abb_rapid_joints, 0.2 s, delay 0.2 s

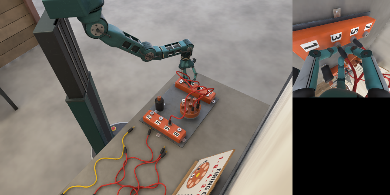R joints -22 37 49 3 -87 96, 557 104 98, 15 -59 -80, 23 -76 60, 25, tips 0 -21 153, 18 10 152, -18 10 152. Torso joints 814. Base. Camera 352 -909 1180, -5 64 -77, 100 -1 -8
MoveAbsJ [-22.0,37.4,48.5,2.9,-86.7,95.8], vmax, fine, tool0;
g_MoveTo 24.6;
Set_thumb [0.0,-20.8,152.6];
Set_index [17.9,10.3,152.4];
Set_middle [-17.6,10.2,151.9];
Set_torso [814.0];
Set_base [0.0,0.0,0.0];

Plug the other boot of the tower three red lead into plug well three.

MoveAbsJ [-22.0,36.6,52.5,2.6,-88.9,97.1], vmax, fine, tool0;
g_MoveTo 24.2;
Set_thumb [0.0,-20.0,152.6];
Set_index [17.9,10.4,152.5];
Set_middle [-17.7,9.8,151.9];
